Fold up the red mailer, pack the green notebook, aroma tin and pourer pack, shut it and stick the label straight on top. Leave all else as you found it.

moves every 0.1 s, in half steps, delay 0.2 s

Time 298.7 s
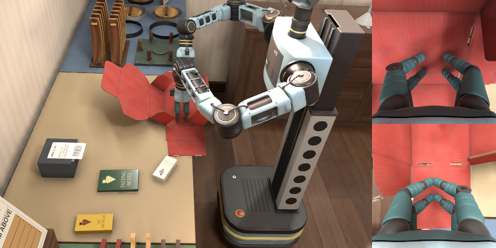C540 R515728613502587450400499494000t519492630i519507630m481507630r481492630e576675685 L507735552500600500507500400032t519524631i519476631m481476631r481524631e545688486

R626512533t500498501m500503501
R612512509r500499501
R583510474 Lr500498500
R546510448i500500501 Lt500501501
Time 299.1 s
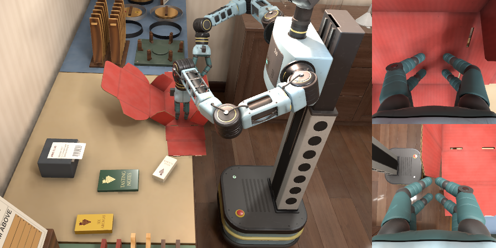C540 R532730620502587450400499494005t519489631i519510630m481510630r481490631e590670690 L507735552500600500507500400032t519524631i519476631m481476631r481524631e545688486

R494502446
R446496456498500498500
R415492468i500504502e415532478 Lt500497500i500500501r500499500
R403490476 Lt500496499i500503499m500504499r500497499
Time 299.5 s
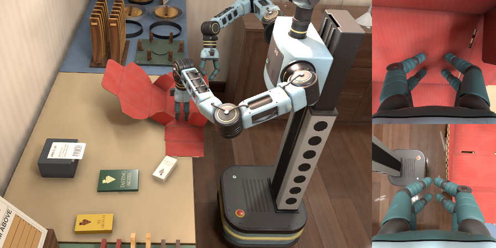C540 R538731615503587450400500494002t519489631i519507630m481510631r481489631e594669691 L507735552500600499506499400035t519528632i519477631m481476631r481523631e545688486

R413486484i500504501 Lt500492498i500508498m500509498r500492498
R431484483 Lt500490498i500511497m500512497r500489497
R444482466 Lt500490498i500511497m500511497r500490497
R450484446502500500500 Li500506498m500506498r500495498
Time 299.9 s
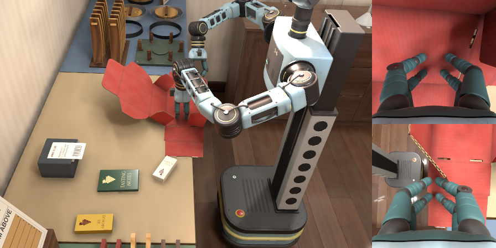C540 R523729611504586450400501493005t519489631i519510631m481510631r481490631e579674687 L507735551501600499506499400027t519525630i519482630m481482630r481517630e545688486

R461490432506500492500 Lt500501501i500491502m500491502r500510502
R473494425511500483500 Lt500503502
R489502424521498475500
R499508426529498469500 Lt500504502i500492502m500493502r500506502
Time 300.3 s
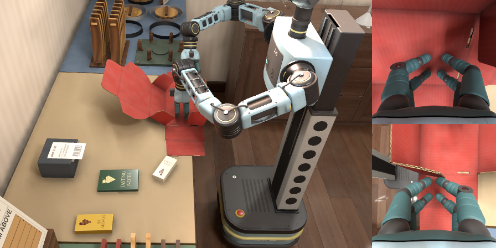C540 R516728602508587452400505493006t519489631i519511631m481510631r481490631e568677680 L507736552500600499506499400023t519522630i519483629m481482629r481518630e545688486

R509516432533496469500i500499500 Li500493502m500494502r500504501
R517520439533494469500 Lt500504502m500494502r500504501
R526520451529494473500 Li500494502r500504501
R528516461525494477500 Lm500494501r500504501
